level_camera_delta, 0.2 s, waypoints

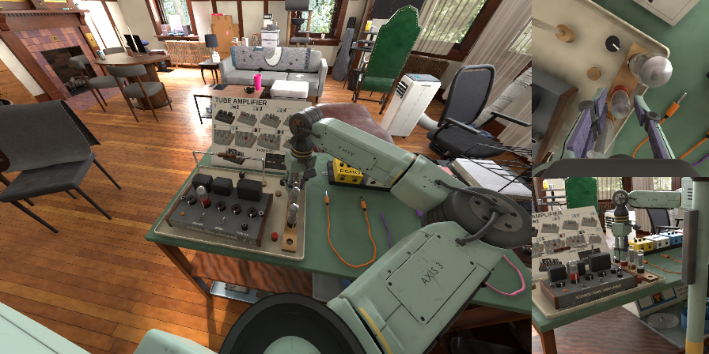R 107 464 438, 0 100 0, 96 0 29, 42. Base. Camera 536, 0 69 72, 100 0 0

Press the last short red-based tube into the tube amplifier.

R499508500500500500472 B500500500
